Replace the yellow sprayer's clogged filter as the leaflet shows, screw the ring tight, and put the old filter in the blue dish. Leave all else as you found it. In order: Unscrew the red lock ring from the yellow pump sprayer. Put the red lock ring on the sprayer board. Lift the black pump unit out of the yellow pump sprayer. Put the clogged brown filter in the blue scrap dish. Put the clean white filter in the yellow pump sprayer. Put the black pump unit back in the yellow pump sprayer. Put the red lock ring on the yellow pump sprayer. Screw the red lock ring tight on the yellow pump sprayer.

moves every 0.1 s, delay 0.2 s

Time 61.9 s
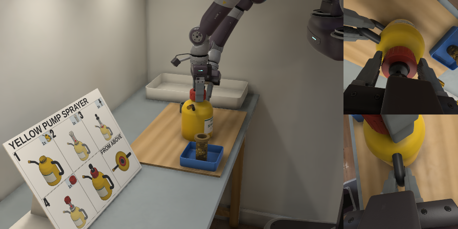C523 R532645619481582446405500533018e583540652 L524631599500600500497500400070e570522584

hold
hold
L501499500500477500500
L501499500500454500500
L501499500500445500500
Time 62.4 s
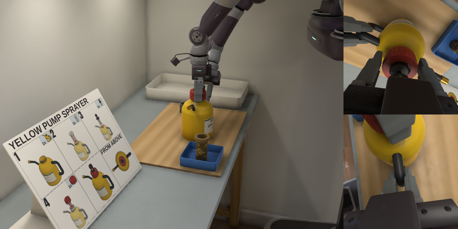C523 R532645619482582446405500533018e583540652 L524631599500600500508500400070e570522584

L501499500500445500500
L501499500500444500500
L501499500500444500500
L501499500500445500500
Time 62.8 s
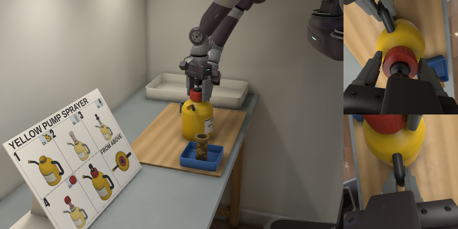C523 R532645619482582446405500533018e583540652 L524631599500600500578501438070e570522584

L502499500500445500500
L502499500500445500500
L501499500500444500500
L501499499500444500500
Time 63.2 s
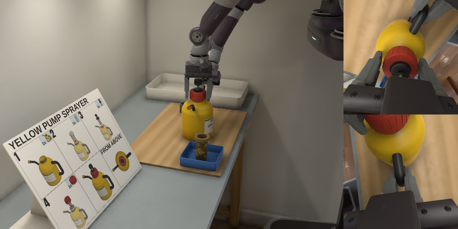C523 R532645619482582446405500533018e583540652 L524631599499600500599501515070e570522584

L501499499500444500500
L501499500500445499500
L501499500500449499500
L501499500500468500500
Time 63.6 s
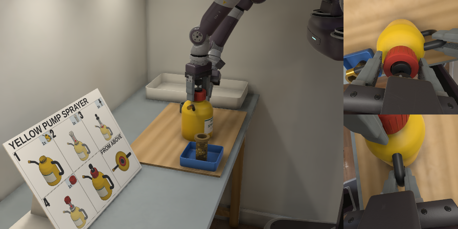C523 R532645619482582446405500533018e583540652 L524631599500600500556500583070e570522584

L502499500500488501500
hold
L501499500500500500478
hold
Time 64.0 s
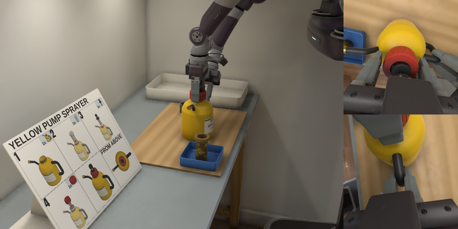C523 R532645619482582446405500533018e583540652 L524631599499600500530500596070e570522584

hold
hold
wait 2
L501499500500521500500
L501499500500541500500
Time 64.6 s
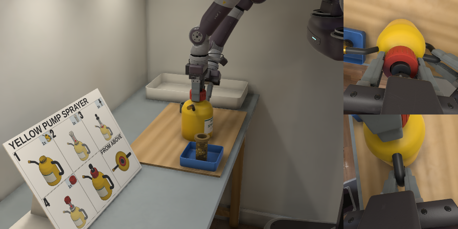C523 R532645619482582446405500533018e583540652 L524631599499600500530500596060e570522584

L501499500500549500500
L501499500500550500500
L501499499500550500500
L501499499500550500500
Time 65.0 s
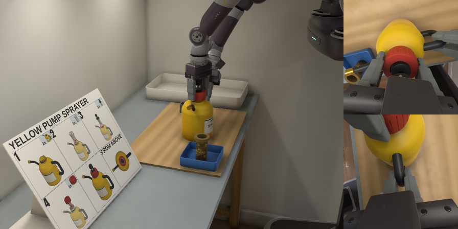C523 R532645619482582446405500533018e583540652 L524631599499600500582500557060e570522584

L501499500500550500500
L501499500500550500500
L501499500499550500500
L501499500499548500500
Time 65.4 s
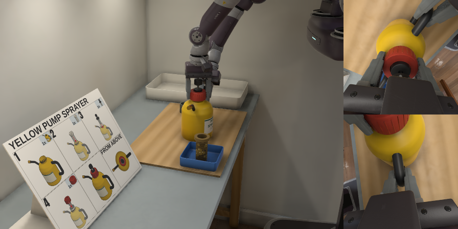C523 R532645619482582446405500533018e583540652 L524631599500600500599501486060e570523584

L502499499500541500500
L502499499500533500500
L501499499500523500500
L501499500499515500500
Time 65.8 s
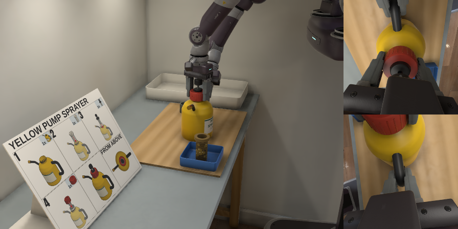C523 R532645619482582446405500532018e583540652 L524631599499600500573500432060e570523584

L501499500499511500500
L501499500500510500500
L501499499500510500500
L501499499500511500500
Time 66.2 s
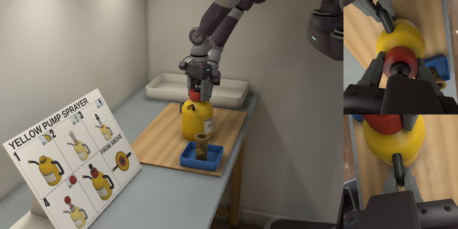C523 R532645619482582446405500533018e583540652 L524631599500600500558500419060e570523584

L501499500499511500500
L501499500499511500500
L502499499500512500500
L502499499500512500500
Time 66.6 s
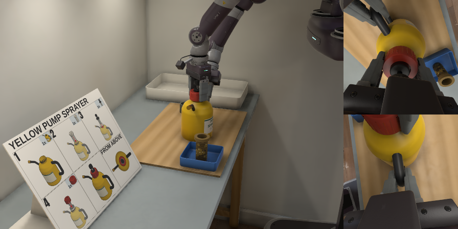C523 R532645619481582446406500533018e583540652 L524631599500600500546500411060e570523584

L502499499499509500500
L502499500499507500500
R501499500500500500500 L501499500500500500500
hold
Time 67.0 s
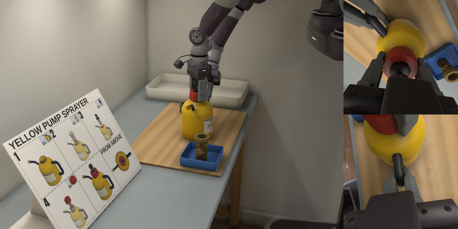C523 R532645619481582446406501534018e583540652 L524631599499600500536500407060e570523584

hold
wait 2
R502499500500500500532 L501499500500499500518
hold
hold
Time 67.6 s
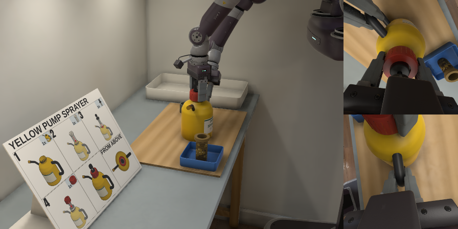C523 R532645619482582446406501533018e583540652 L524631599499600500536500407060e570523584

hold
hold
hold
R503490505 L501487500500500500503
R505481512500500500506 L502473500500500500507
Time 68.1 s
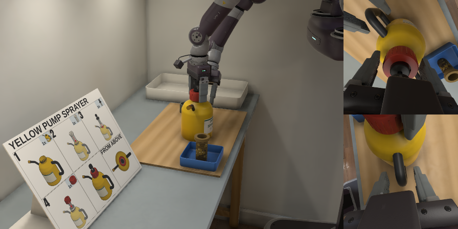C523 R532645619482582446406501533050e583540652 L524631599499600500537500407078e570523584

R508471519502500500500 L502459500
R511466523505500499517 L505453499500500500504
R515465526507500497500 L515455495501500502500
R520467526509500496515 L527464491501500503503
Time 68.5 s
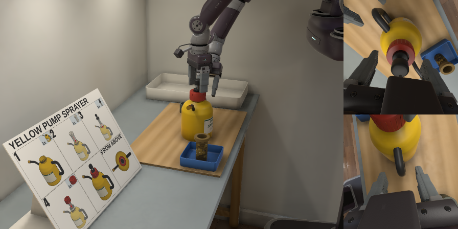C523 R535634627481584449406500533073e585528656 L524616599499600500537500407089e573510583

R525471525510499496500 L537477488501500504500
R527475523510499497506 L543487486501501504500
R523482518508500497500 L537494488501501503500
R517488512506500497500 L526497491501500501500
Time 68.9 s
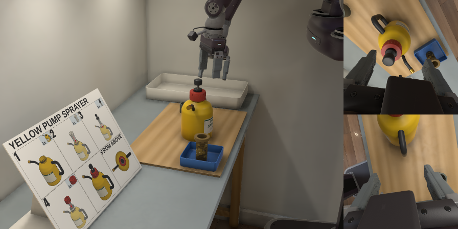C523 R544622637485590460406499533094e590511658 L538606594492600502536505407092e584493580

R509495506 L514499495
R503498502 L505500498500500500500
hold
hold
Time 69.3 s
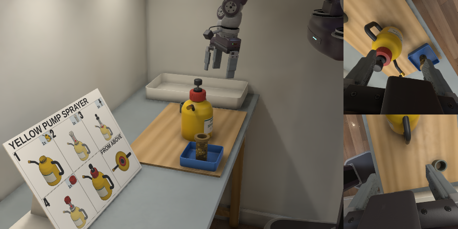C523 R548619641487593465406500533094e592506659 L545605592490599503536506407092e588490578

hold
hold
R502499500
hold
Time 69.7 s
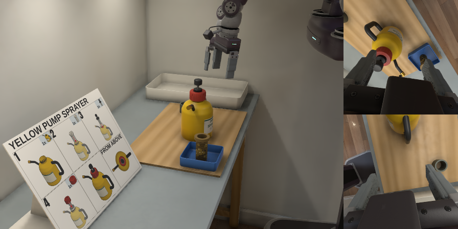C523 R548618641487593465406500533094e593506659 L545605592490599503536506407092e588490578

hold
hold
hold
hold
